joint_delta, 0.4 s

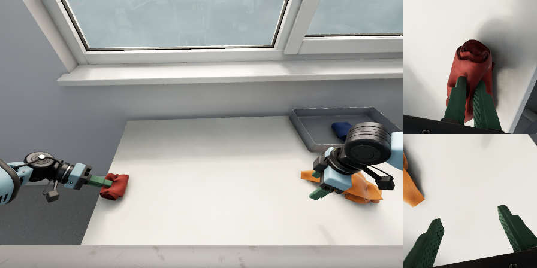R joints 110 74 -109 123 80 -75 -10, 372 -356 902, 0 0 -100, -87 49 0, 70. L joints 73 69 -89 81 -39 57 -19, 418 354 804, 1 -76 -65, -2 65 -76, 11. Torso joints 464. Base. Head 0 48. Camera 156 0 1380, 67 0 -74, 0 -100 0

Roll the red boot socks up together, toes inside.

L506500493504479493517515 B500500500 E500500
